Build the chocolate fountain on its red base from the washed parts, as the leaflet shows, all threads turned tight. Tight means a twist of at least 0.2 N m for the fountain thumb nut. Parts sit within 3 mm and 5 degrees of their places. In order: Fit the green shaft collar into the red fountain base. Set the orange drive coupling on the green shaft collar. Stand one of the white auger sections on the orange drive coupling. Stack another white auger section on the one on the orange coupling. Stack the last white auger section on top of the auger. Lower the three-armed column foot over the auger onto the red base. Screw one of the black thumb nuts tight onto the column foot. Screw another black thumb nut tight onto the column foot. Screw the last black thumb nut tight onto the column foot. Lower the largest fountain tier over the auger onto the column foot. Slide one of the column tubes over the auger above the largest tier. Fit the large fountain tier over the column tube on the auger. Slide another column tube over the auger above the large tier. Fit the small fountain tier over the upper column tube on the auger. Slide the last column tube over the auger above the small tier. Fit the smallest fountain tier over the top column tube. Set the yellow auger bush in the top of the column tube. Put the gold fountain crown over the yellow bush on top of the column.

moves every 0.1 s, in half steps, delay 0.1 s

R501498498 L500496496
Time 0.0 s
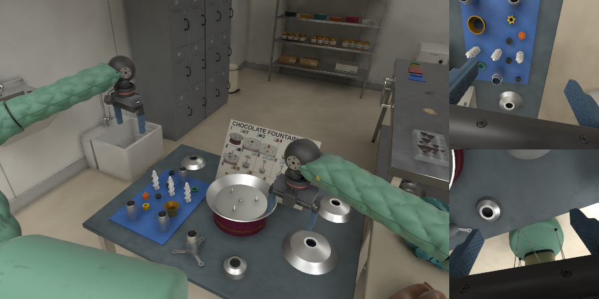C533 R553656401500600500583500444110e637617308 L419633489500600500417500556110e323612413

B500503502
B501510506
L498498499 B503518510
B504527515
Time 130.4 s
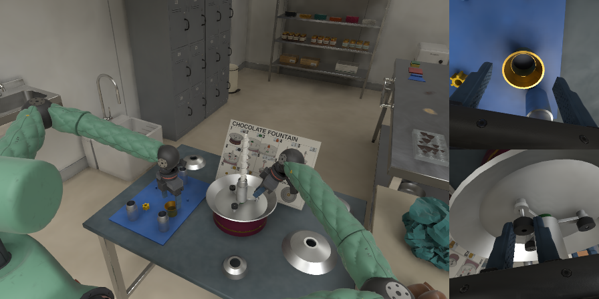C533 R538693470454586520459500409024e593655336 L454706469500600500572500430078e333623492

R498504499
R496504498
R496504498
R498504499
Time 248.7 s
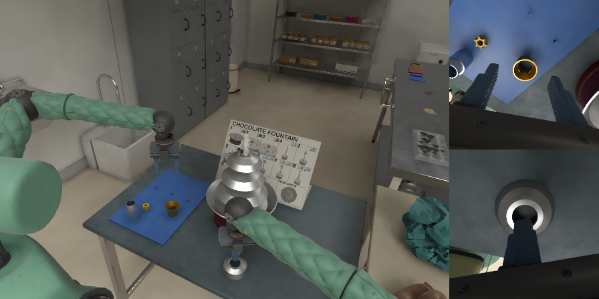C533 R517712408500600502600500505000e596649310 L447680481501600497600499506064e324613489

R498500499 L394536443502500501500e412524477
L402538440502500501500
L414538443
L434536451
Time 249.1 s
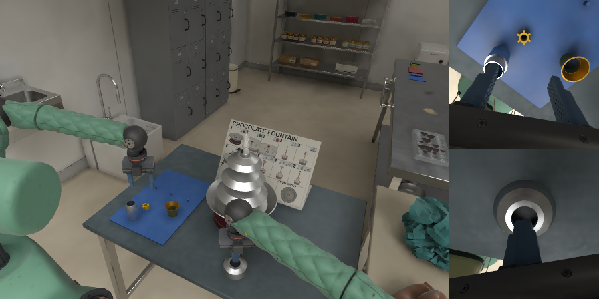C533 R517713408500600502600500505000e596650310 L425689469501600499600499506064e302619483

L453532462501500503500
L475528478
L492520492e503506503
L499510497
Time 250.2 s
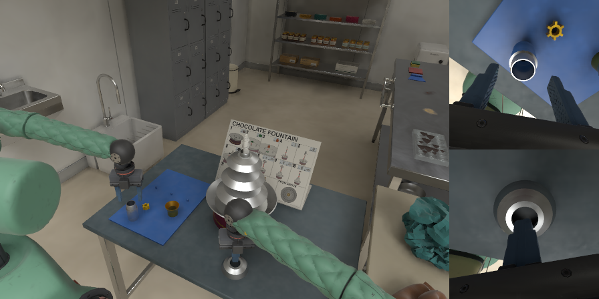C533 R517713408500600502600500505000e596650311 L417697462500600499600500506064e293624480

hold
hold
L498512499501502498500
L496528498
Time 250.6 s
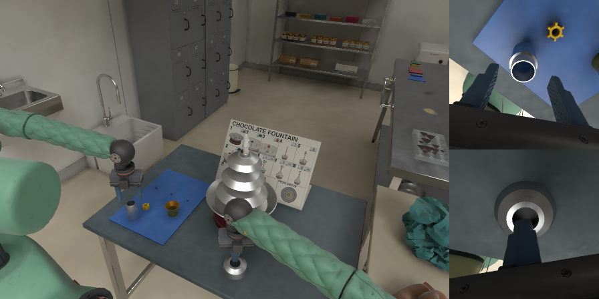C533 R516713409500600502600500505000e596650311 L416699462500600499600500505064e293625480

L496546498
L498556499
L498548499e509516508
L499530497503500499500e510510507
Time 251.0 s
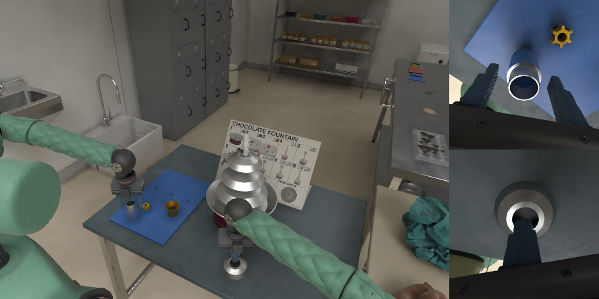C533 R516713409500600502600500505000e596650311 L416710462500600499600500505064e294629481

L499510497
hold
hold
L498496499500500500460
L498498499500500500460
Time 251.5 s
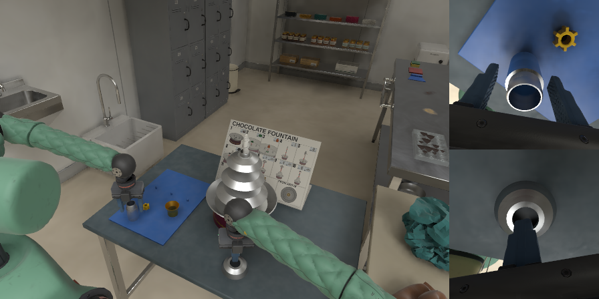C533 R516713409500600502600500505000e596650311 L416712462501600500600499505064e294630481

L499498497500500500460
L499498497500500500460
L500498500500500500490
L500498500500500500490
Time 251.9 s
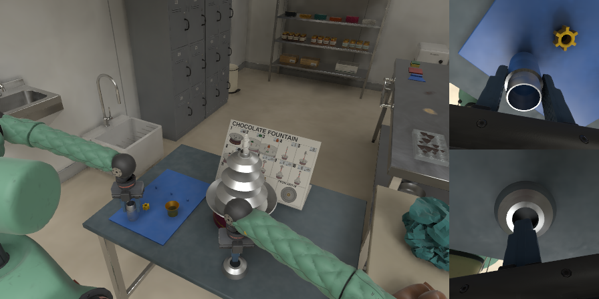C533 R516713409500600502600500505000e596650311 L416711462500600500600500505042e294630481

L498498499500500500490
hold
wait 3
L499484497
L503468499
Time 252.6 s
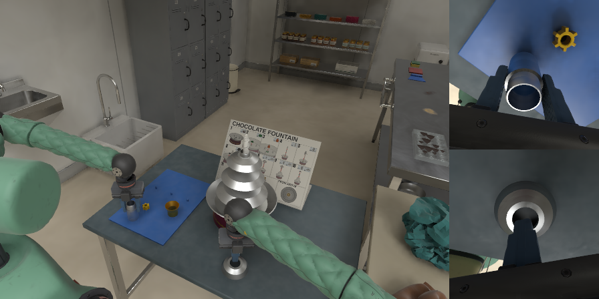C533 R516713409500600502600500505000e596650311 L416711462500600500600500505042e294630481

L518448499
L537430501e538464512
L556410503e558454517
L566400503e569448517
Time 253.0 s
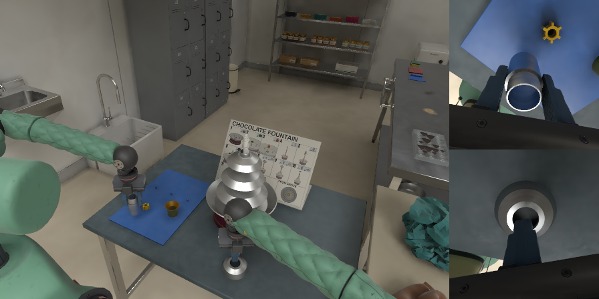C533 R516712409500600502600500505000e596650311 L420701463501600500600499505042e297625482

L574398502e578446517
L575400502e579448515
L577404503500502500500e582448512
L579404504e583452510
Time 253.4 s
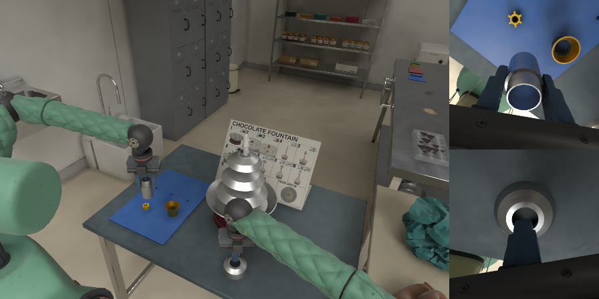C533 R517713409500600502600500505000e596650311 L436680464500600500600500505042e312613485

R498498499 L582404503e585454506
L581408505e586458503
L581410505501502498500e585460500
L583408504e589460497
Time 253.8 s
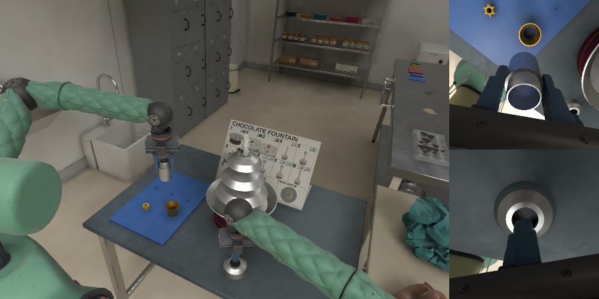C533 R517713409500600502600500505000e596650311 L454659465500600500600500504042e330601486

L586412503e592464494
L588416504e594464489
L592414505e598464486
L592418505e601470483
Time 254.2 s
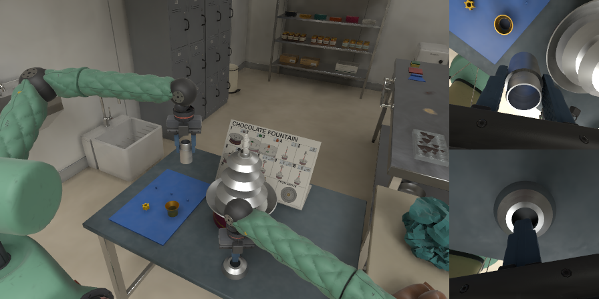C533 R517713409500600502600500505000e596650311 L477638466500600500600500503042e354589483

L592420503501502498500e603472479
L596422505e607474475
L596428505e611478472
L598434506e616482465
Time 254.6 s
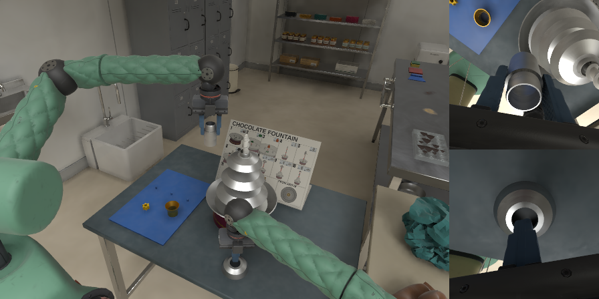C533 R517713409500600502600500505000e596650311 L498621468500600500600500502042e376581477

L596442505e612490464
L590452504e607496464
L570470504e587504470
L549490504e566510479
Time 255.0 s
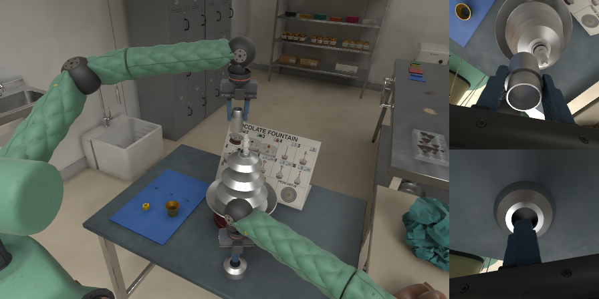C533 R517713409500600502600500505000e596650311 L520610469500600500600500502042e396578470

L523506503
L504512502
L496508498500502500500
hold
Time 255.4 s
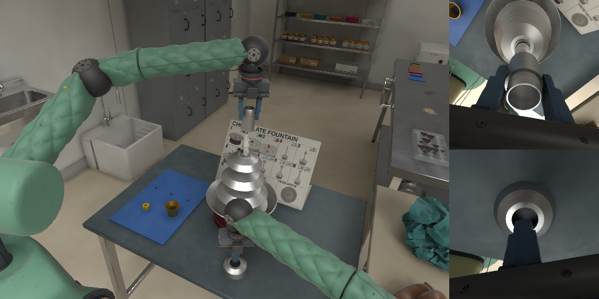C533 R516713409500600502600500505000e596650311 L524611469500600500600500502042e399579469

hold
hold
hold
L496498500
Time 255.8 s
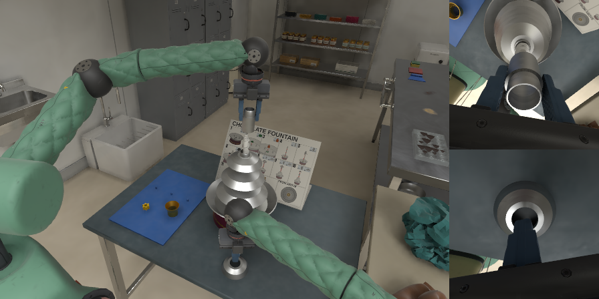C533 R517713409500600502600500505000e596650311 L525612469500600500600500501042e399579469

L493498501
hold
L494496499
hold
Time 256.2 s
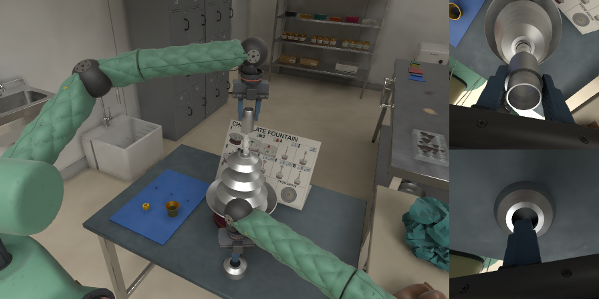C533 R517713409500600502600500505000e596650311 L524612469500600500600500501042e399580469

hold
L495508496
L493524495
L495546498e508526512
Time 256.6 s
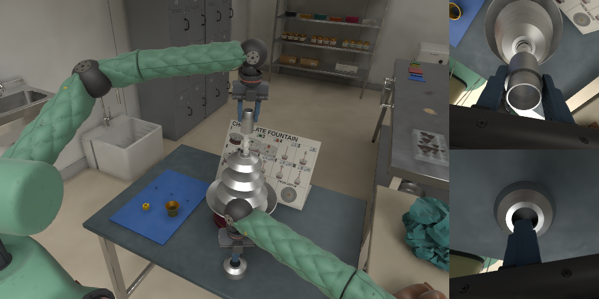C533 R517713409500600502600500505000e596650311 L524615469500600500600500501042e398581470

L496564500e508534517
L496566498e510538517
L496560498e511536516
L498540499e511528509
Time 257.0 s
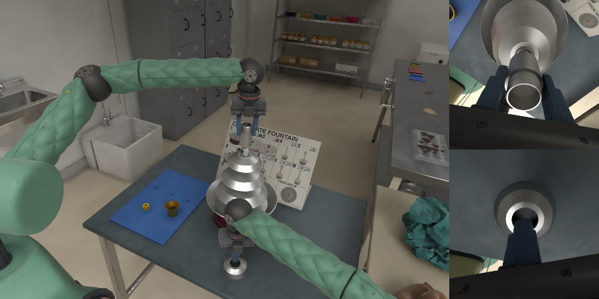C533 R517713409500600502600500505000e596650311 L524629469500600500600500502042e397586474

L496520498
L497508497
hold
hold
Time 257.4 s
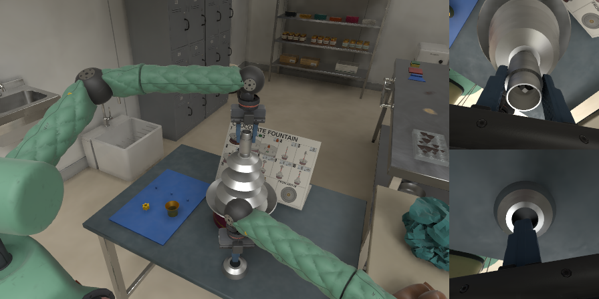C533 R517713409500600502600500505000e596650311 L524633469500600500600500501042e397588475

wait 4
L499494497
hold
L496496498
hold
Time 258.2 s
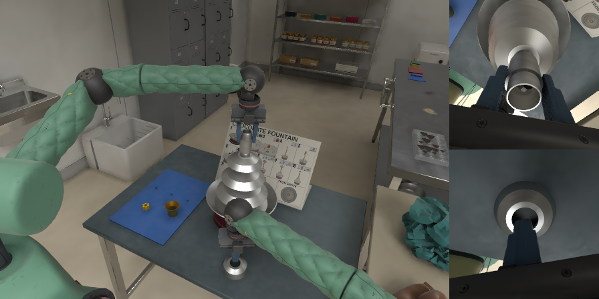C533 R517713409500600502600500505000e596650311 L524632469500600500600500501042e397588474

hold
L496498500
L496502500
L496506500
L496506500
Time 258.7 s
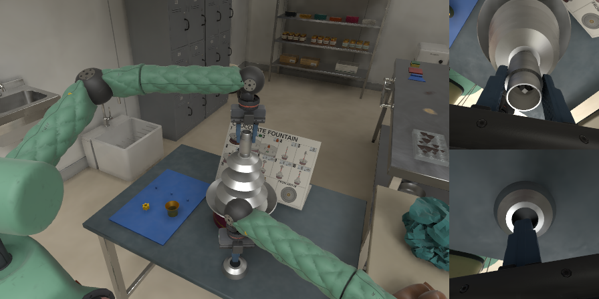C533 R517713409500600502600500505000e596650311 L524633469500600500600500501042e397588475

L498506499
L496506498
L496508498
L496506500
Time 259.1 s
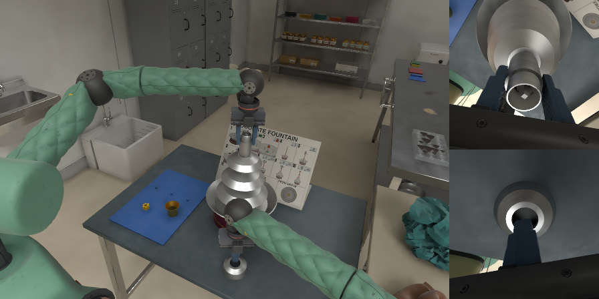C533 R517713409500600502600500505000e596650311 L524635469500600500600500501042e397590476

L496504498
L496502498
hold
hold
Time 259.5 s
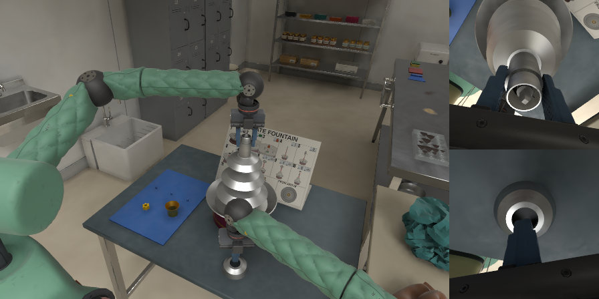C533 R517713409500600502600500505000e596650311 L524637469500600500600500502042e397590476

L496500498500500500516
hold
hold
hold
hold
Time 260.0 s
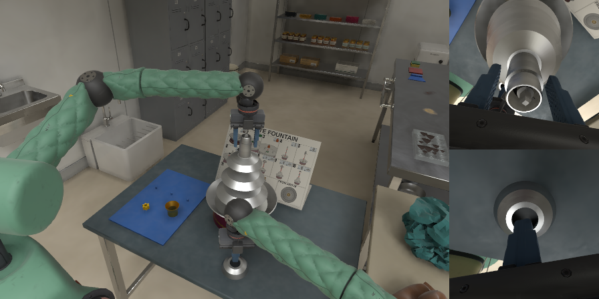C533 R517713409500600502600500505000e596650311 L524637469500600500600500502058e397590476

hold
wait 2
R498512499497500501500 L498484499
R498526499496500500500 L498468499e515492491
R499530497 L496444498e515482485
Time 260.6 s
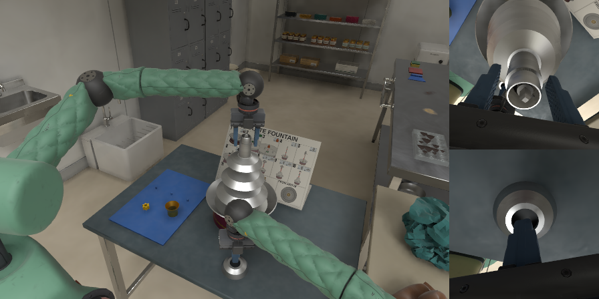C533 R517715409500600500600500505000e596651311 L524635469500600500600500501058e397590476

R499522497 L496428498e516480483
R498512499 L496424498e519482482
R498500499500498500520 L496434498e520484485
R498498499500494500500 L498456499e518494488
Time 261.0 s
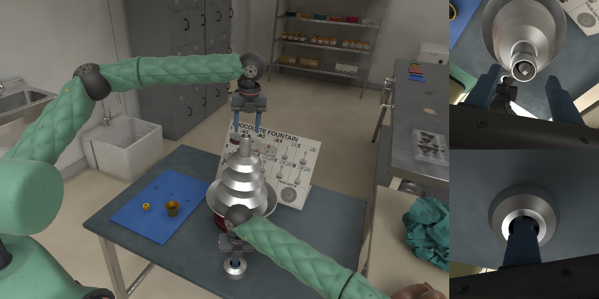C533 R517719408500600500600500505000e596653312 L523619469500600500600500501058e397582472

R497498501500490500500 L497472501e518500493
R497498501500492500500 L496486500
hold
L496498498
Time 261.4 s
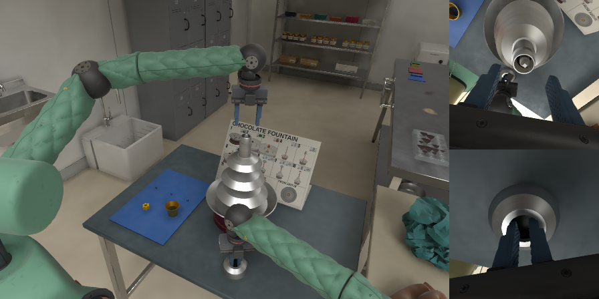C533 R517719409500600500599500511014e596652312 L523616469500600500600500502058e398581471

hold
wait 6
R496484498
R495468502
R479446517
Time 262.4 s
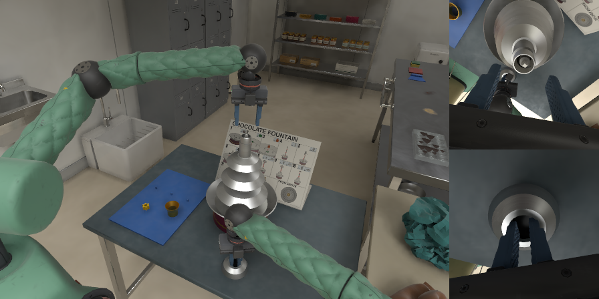C533 R517718409500600500599500511014e596652312 L524616469500600500600500502058e398581471

R460432537500502500500
R437438560e489480604 Le515512500
R422452577500504500500e477482632
R412466586e468488643
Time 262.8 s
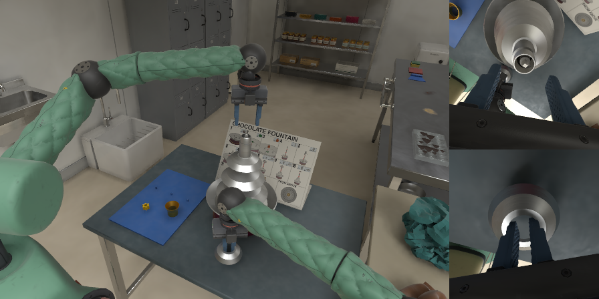C533 R507705419500600500600500509014e593647333 L523616469500600500600500502058e398581471

R412474586501504498500
R410482585500504500500
R410486585500504500500
R410490587502504501500e442502623
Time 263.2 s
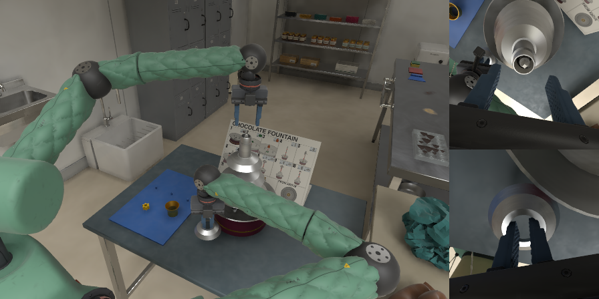C533 R487701438500600499600500506015e583645364 L524616469500600500600500501058e398581471

R409494589502504501500e437500614
R410498587e432506610
R413502584502504501500e427512601
R420506578e430510590
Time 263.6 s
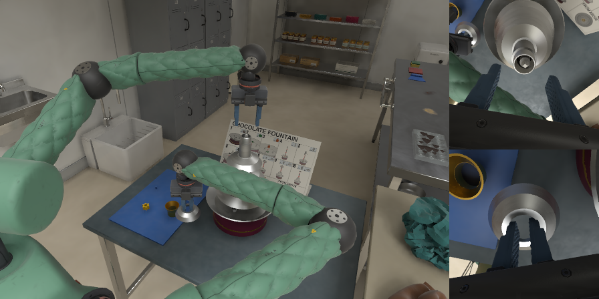C533 R468700457500600499600500503015e568644388 L523616469500600500600500502058e398581470

R432516566
R454522545
R477530523
R492528508501502498500 L499496497
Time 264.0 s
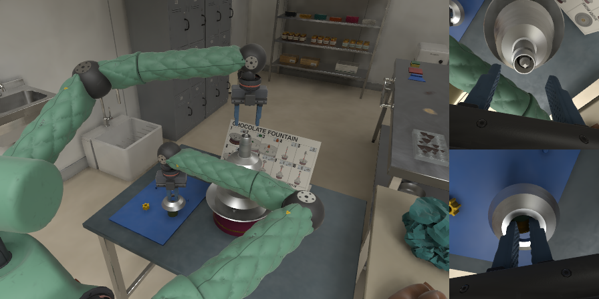C533 R455705470500600499600500502015e558647399 L523616469500600500600500501058e398581470

R497522501
R499514497502500501500
R499510497
R498506499
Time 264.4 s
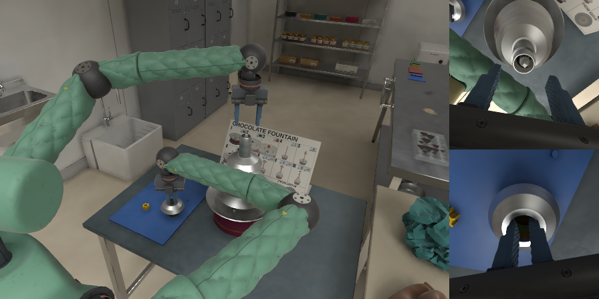C533 R455710470500600500600500502015e558650400 L524616469500600500600500502058e398581470

R498504499
hold
hold
R498502499500500500493
R498502499500500500493
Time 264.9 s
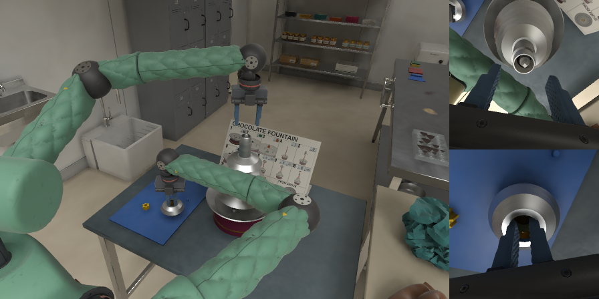C533 R455710471500600500600500502015e558650400 L523616469500600500600500502058e398581470

R498502499500500500493
R498500499500500500495
R498496499
hold
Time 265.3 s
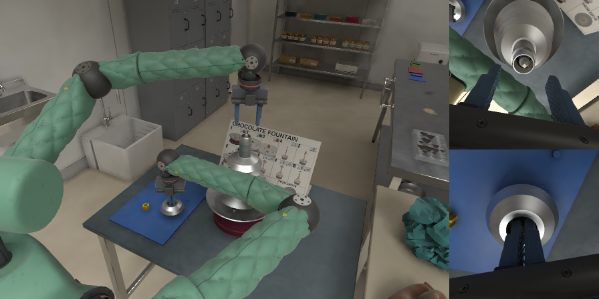C533 R455711471500600500600500502000e558650400 L524616469500600500600500501058e398581470

hold
hold
R498480499 L485504509
R498462499 L471512522
R496462500 L446516544e460522526
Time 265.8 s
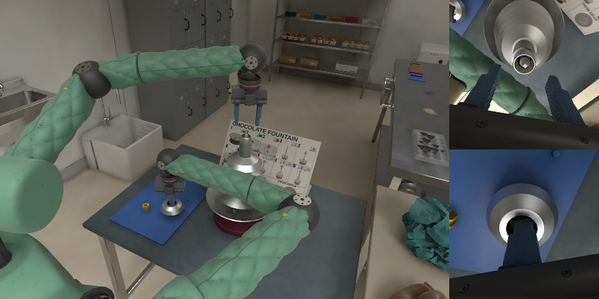C533 R455709470499600500600501502000e558650400 L523617470500600500600500502058e397581471

R493472501499500497540 L424516563e440524533
R495484502499500497540 L410520576e427530538
R497492501500500500540 L405532583e421536540
R499498497500500500540 L408546580e424544539
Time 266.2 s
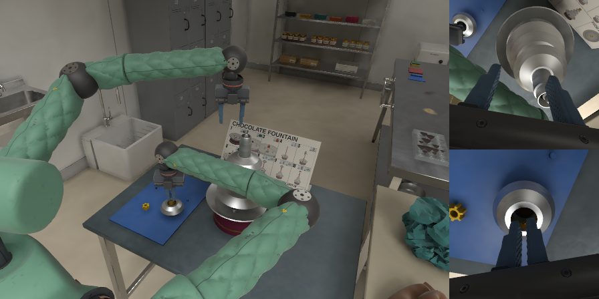C533 R454703471500600500600500502030e557646400 L505622485501600500600499501058e377586479

R499498497500500500540 L413560575e427554538
R499498497500500500540 L420574568e435556533
R501498498500500500530 L426580564e440556528
L430584559e445558526
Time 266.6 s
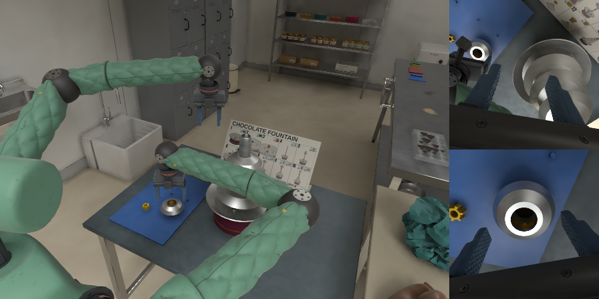C533 R454704471500600500600500502100e557646400 L489635500501600500600499501058e363593485

L435582554e453558523
R499496497 L445568546e464548517
L455552537e475540513
L470532524e487530510
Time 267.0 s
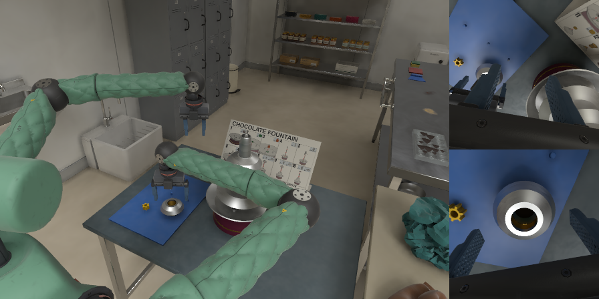C533 R454704471500600499600500502110e557646400 L474653513501600500600499501058e349603489

L481516514e498518505
L494504504e509512504
L498498499
hold
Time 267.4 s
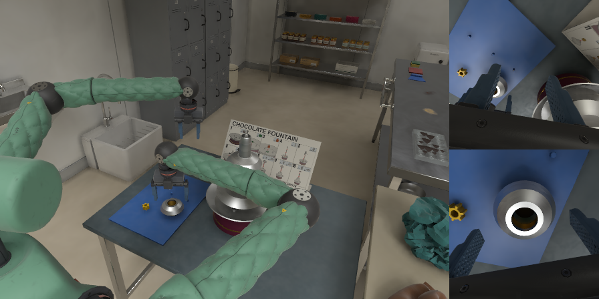C533 R454703471500600500600500502110e557646400 L469658517500600500600500501058e345606490

hold
hold
hold
L503496497
R502498496 L506496496
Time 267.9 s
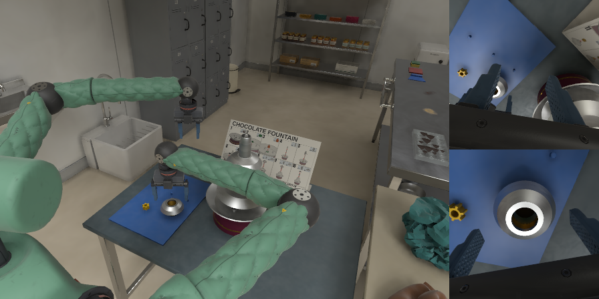C533 R454703471500600499600500502110e557646400 L469658517500600500600500502058e345606490

hold
hold
hold
R501510498
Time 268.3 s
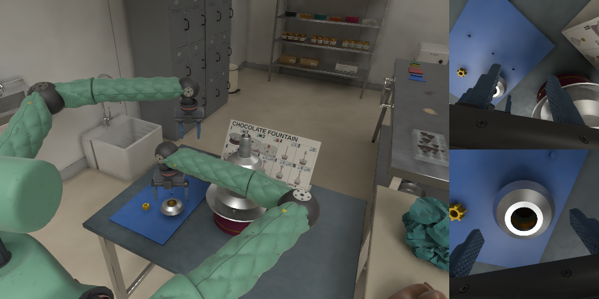C533 R454704471500600499600500502110e557646400 L470658517500600500600500502058e346606490

R501526498502500501500
R502542496 L502498496
R502550496
R501540498
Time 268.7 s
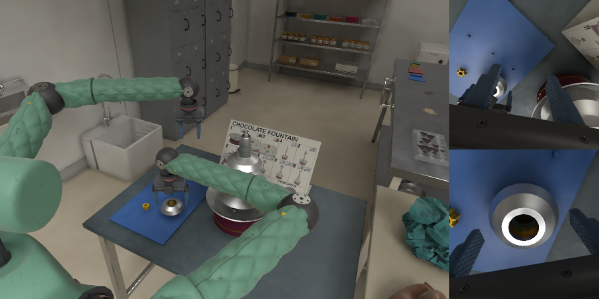C533 R454713471500600500600500502110e558651400 L470658517500600500600500502058e346606490

R501524498
R499508497
hold
R501498498
